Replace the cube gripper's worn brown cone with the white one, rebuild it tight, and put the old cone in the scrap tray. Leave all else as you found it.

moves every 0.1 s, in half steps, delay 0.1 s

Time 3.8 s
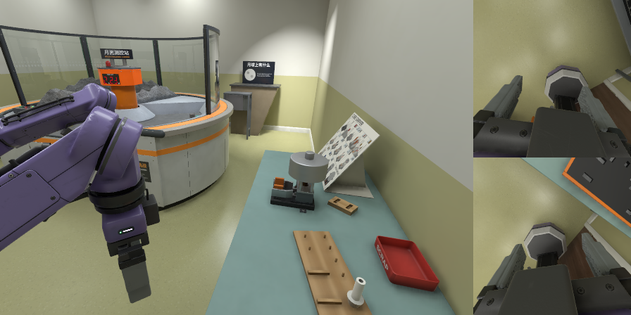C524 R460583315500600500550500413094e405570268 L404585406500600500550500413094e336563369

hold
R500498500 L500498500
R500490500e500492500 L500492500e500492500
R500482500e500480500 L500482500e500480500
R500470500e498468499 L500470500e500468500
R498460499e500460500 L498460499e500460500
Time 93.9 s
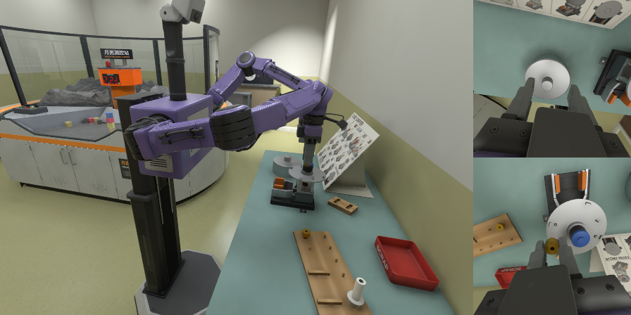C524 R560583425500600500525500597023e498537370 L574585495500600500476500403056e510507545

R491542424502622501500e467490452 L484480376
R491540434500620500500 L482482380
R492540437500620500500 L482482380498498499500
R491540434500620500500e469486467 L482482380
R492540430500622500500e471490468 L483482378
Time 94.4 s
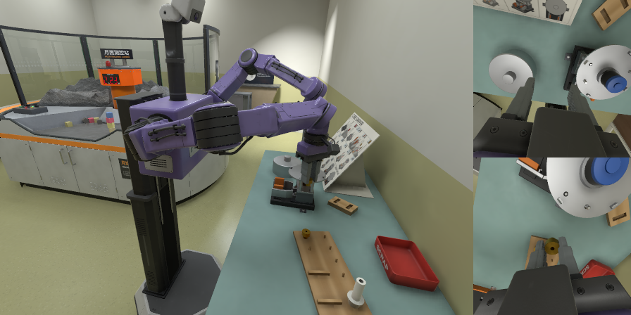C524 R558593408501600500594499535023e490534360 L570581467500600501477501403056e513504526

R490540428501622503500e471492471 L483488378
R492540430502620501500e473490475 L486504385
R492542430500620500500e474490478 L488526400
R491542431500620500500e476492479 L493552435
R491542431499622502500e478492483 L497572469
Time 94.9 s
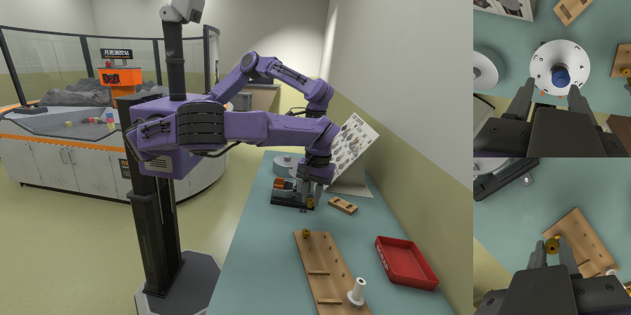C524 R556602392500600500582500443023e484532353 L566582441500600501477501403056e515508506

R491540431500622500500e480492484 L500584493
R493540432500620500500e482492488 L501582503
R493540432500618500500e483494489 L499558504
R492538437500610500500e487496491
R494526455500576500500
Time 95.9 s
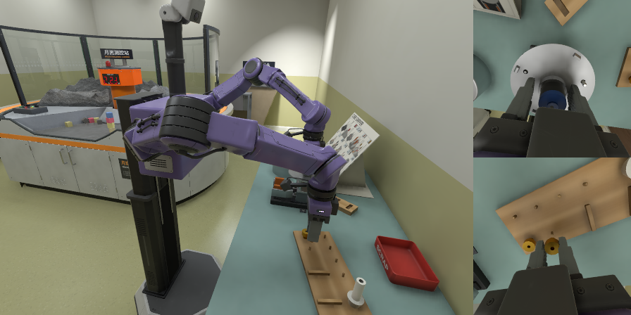C524 R554614372500600500478500403023e478530349 L566598439500600500477500403056e519514502

R500544500 L500442500
R500552500 L500422500
R499542502500500500500 L500426500e489482509
hold
R500510500 L500494500
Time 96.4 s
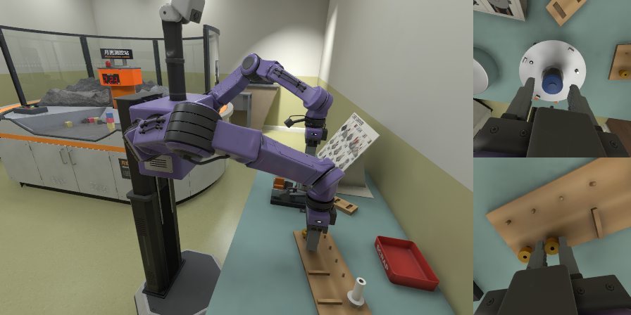C524 R554623372500600500478500403023e480533349 L566585439501600500477500403056e516510503

L500532500
L500556500
L500566500
L500564500
L500544500
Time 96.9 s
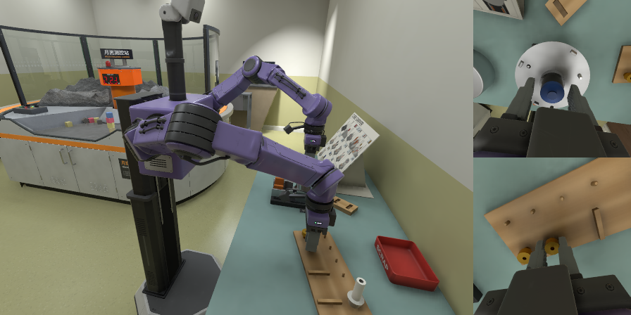C524 R554623372500600500478500403023e481533349 L566594439500600500477500403056e518512502

hold
hold
hold
hold
L503498499
L503496499
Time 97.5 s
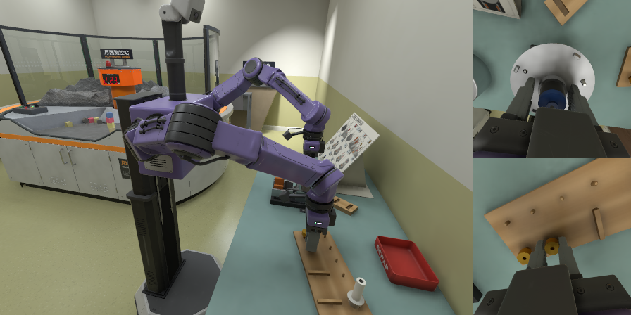C524 R554623372500600500478500403023e481533349 L566598439500600500477500403056e519513502

hold
hold
hold
L501500498499500502460
L500500500499500502460
L500500500500500500460
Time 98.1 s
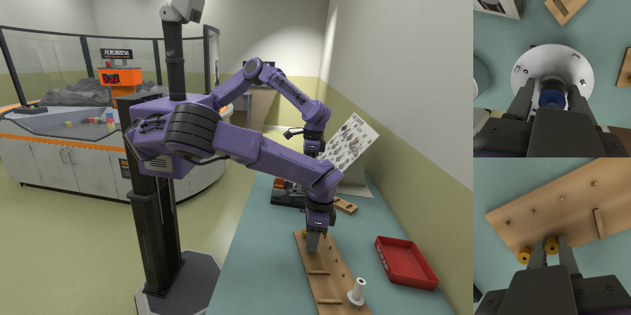C524 R554623372500600500478500403023e481533349 L566598439500600500477500403043e519514502

L500500500500500500490
L500500500500500500490
L500500500500500500490
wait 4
R500502500500500500515 L500462500
R500502500500500500511 L501430506
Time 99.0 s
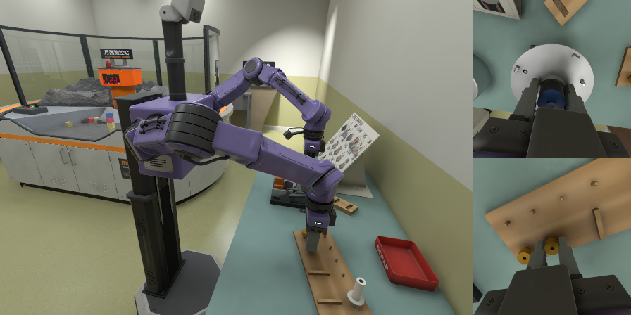C524 R554623372500600500478500403023e481533349 L566598439500600500477500403043e519513502

L508422539e487470544
L509444580
L513472613
R501494503 L515490621
R499474502 L515498621
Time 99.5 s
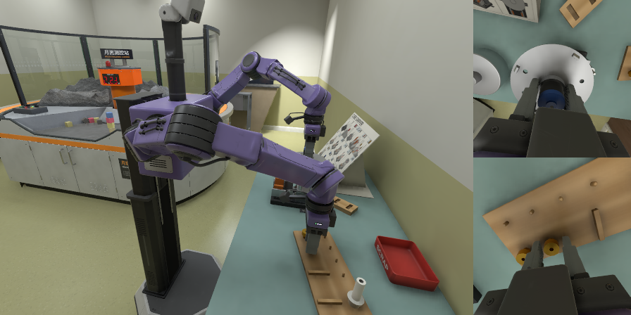C524 R554623372500600500478500403034e481534349 L568586450501600500477500403043e516507512

R499450504500500500492 L515500618e491492588
R501436534e495470511 L513500620
R505434571e509468526 L514500623
R506436598e519466539 L516502624
R509436605e522462546 L516502624
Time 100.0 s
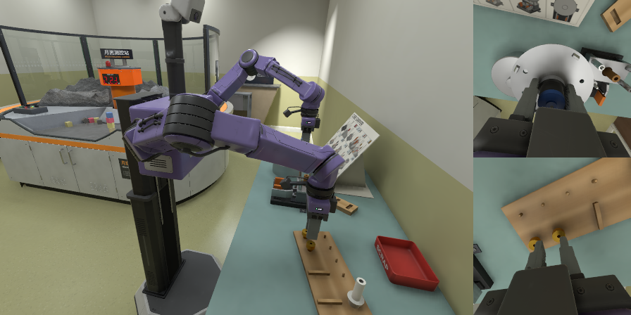C524 R554614377500600500478500403026e480529351 L572586477500600500477500403043e514505533

R507438604e521464551 L515502621
R507436601e522464553 L512500612
R504438602e521466558 L507500575
R506436603e520468559 L503498536
R507438601e520472564
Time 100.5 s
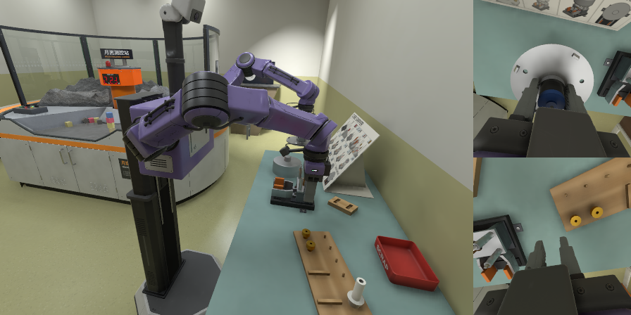C524 R556599401500600500478500403026e485520363 L575587503500600499477500403043e509508549

R508444602e520476567
R507466604e526486568
R507494601e530498566
R504532573e528514545
R502562537e524524521
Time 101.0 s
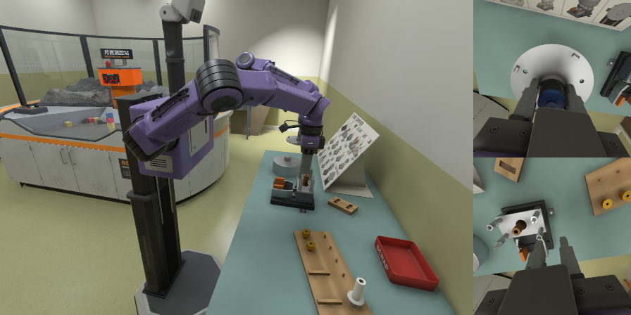C524 R558589424500600500478500403026e491516378 L575587504500600500477500403043e509508549

R501580510e521530505
R498580499e518530498
R499554497
R498524499
hold
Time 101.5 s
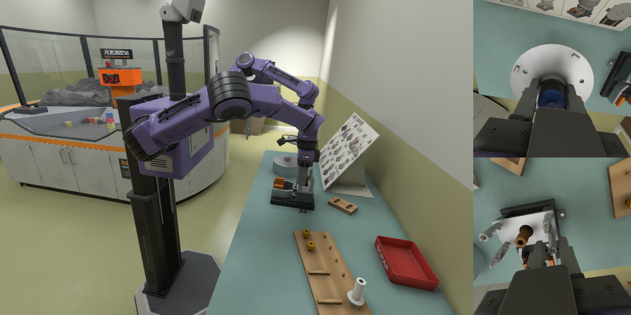C524 R559605429500600500478500403026e496522381 L575587503500600500477500403043e509508549

R497500501
hold
hold
hold
R500498500500500500474
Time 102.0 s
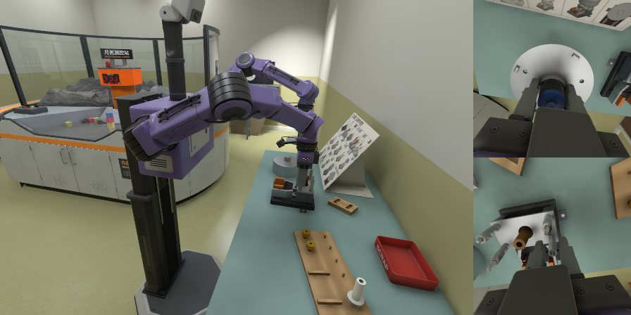C524 R559605429500600500478500403026e496522381 L575587504500600500477500403043e509508549

hold
hold
hold
hold
hold
R498464499
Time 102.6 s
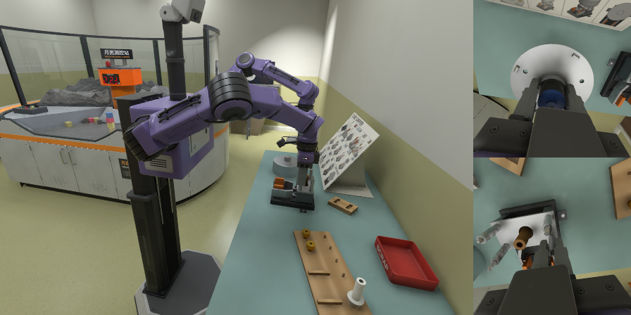C524 R559605429500600500478500403012e496522381 L575587504500600500477500403043e509508549

R498428499
R500400500
R499400494e478470500
R508432460e483486479
R516474422e486504459
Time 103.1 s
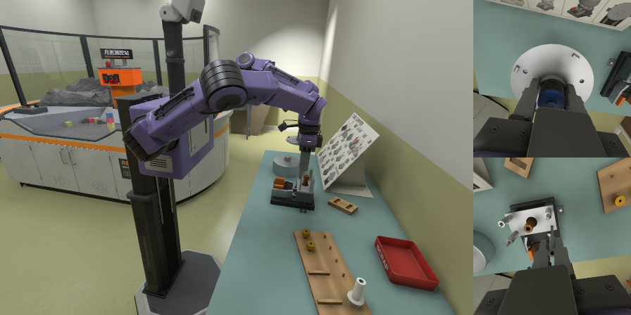C524 R559588429500600500478500403012e492516381 L575587504500600500477500403043e509508549

R525522399e493520449
R523554397e500534450
R523572402
R519576407
R519576407
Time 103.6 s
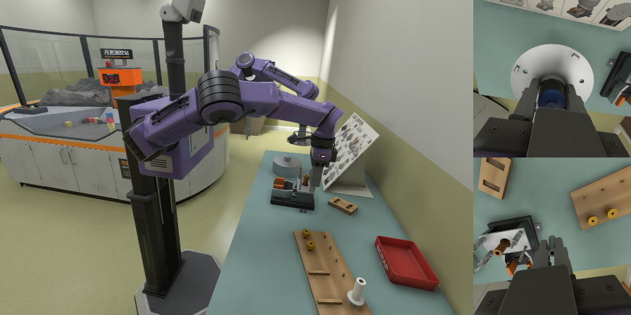C524 R564596407499600501478500403012e491521371 L575587503500600500477500403043e509508549

R520576405
R521576404e505552465
R520572410e504552469
R512550438
hold
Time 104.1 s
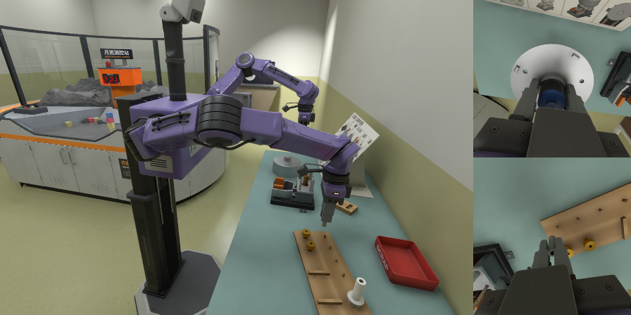C524 R568613386499600501478500403012e492532363 L575587503500600500477500403043e509508549

L499496502
R499498502
hold
R500502500
R498510499
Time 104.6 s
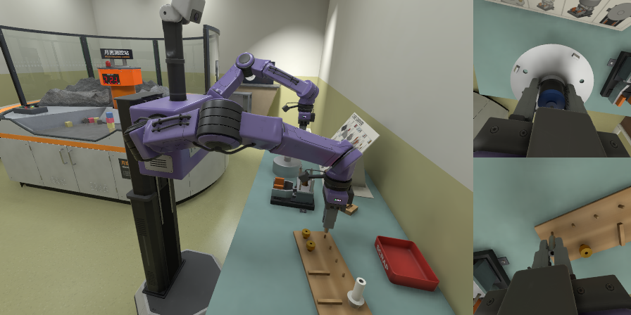C524 R569615385500600500478500403012e492534362 L575587504500600500477500403043e509508549

R498520499
R500530500
R500532500
R500522500
hold
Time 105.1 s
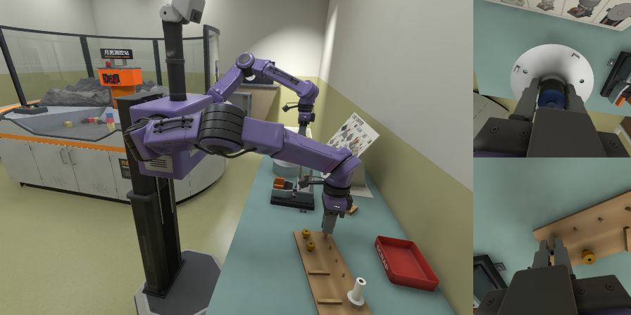C524 R569620384500600500478500403012e493536363 L575587504500600500477500403043e509508549

hold
R499500502500500500515
R499500502500502500514
R500500500
R498500499
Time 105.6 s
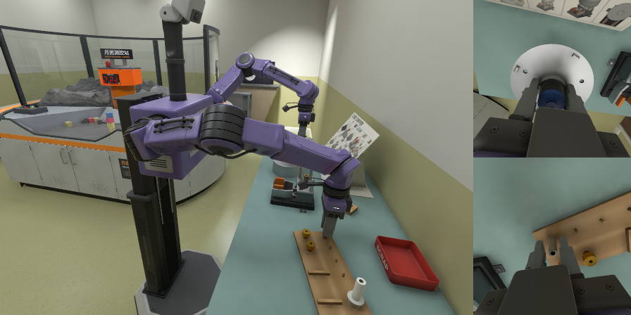C524 R569621385500600500477500403026e493536363 L575587504500600500477500403043e509508549

R498494499
R498464499
R499432504e488474497
R499418533
R497424565
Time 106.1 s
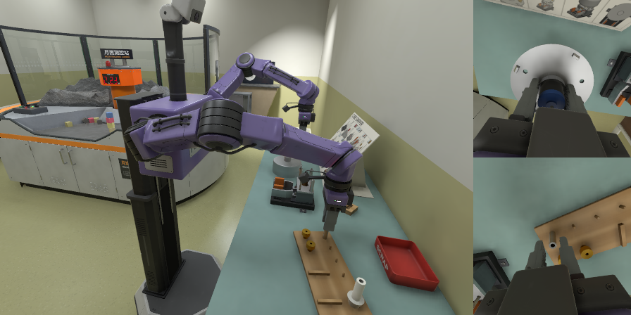C524 R569613385500600500477500403026e492534362 L575587504500600500477500403043e509508549

R498430585
R498432593
R498434593
R496434592e508472546
R496434592e508476549
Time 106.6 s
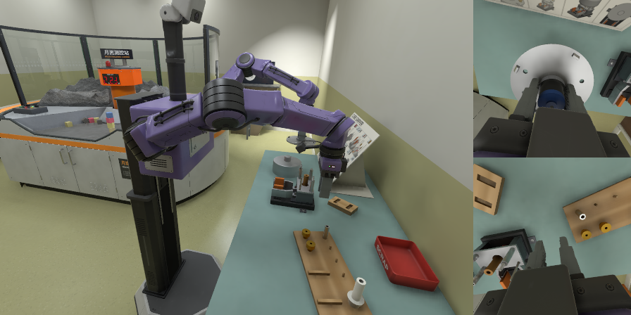C524 R569597404500600500477500403026e493525371 L575587504500600500477500403043e509508549

R497442594e510480553
R497470594e514490555
R499504588
R498540561
R500564529
